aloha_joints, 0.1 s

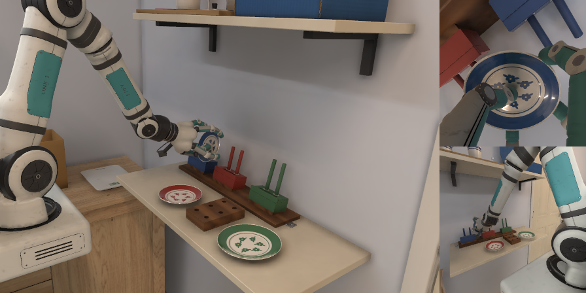R joints -20 13 133 34 -35 -19, 644 128 135, 91 -1 -42, 42 -2 91, 62, tips 0 -4 144, 56 -19 147, 34 46 147, -34 46 147, -56 -19 147. Torso joints 671. Base. Camera -75 -838 534, 59 74 -32, 79 -61 4
[-0.346, 0.229, 2.316, 0.587, -0.604, -0.330, 0.39, 0.000, -0.004, 0.144, 0.056, -0.019, 0.147, 0.034, 0.046, 0.147, -0.034, 0.046, 0.147, -0.056, -0.019, 0.147, 0.671, 0.000, 0.000, 0.000]

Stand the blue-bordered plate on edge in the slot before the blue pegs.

[-0.479, 0.330, 2.269, 0.653, -0.820, -0.315, 0.30, 0.000, -0.007, 0.146, 0.050, -0.016, 0.147, 0.031, 0.042, 0.147, -0.030, 0.041, 0.147, -0.050, -0.016, 0.147, 0.671, 0.000, 0.000, 0.000]
